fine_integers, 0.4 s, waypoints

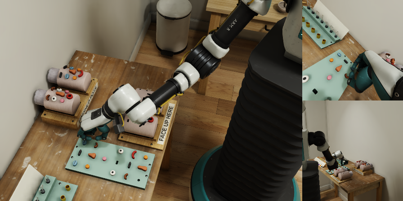R 543 -455 64, 10 0 -100, 65 -76 7, 4, tips 18 33 106, 18 60 108, 6 43 74, -10 40 66, -21 39 60. Base. Camera 948 95 1107, -50 -38 -78, -61 79 1
54313,-45496,6407,29097,10761,1431,356,1773,3331,10611,1815,6025,10773,642,4349,7410,-955,4005,6569,-2115,3850,5977,0,0,0

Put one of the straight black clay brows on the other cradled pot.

58988,-48297,2847,29710,8915,2310,392,1777,3309,10616,1812,6091,10787,634,4342,7403,-961,4008,6570,-2080,3925,5897,4,2,1
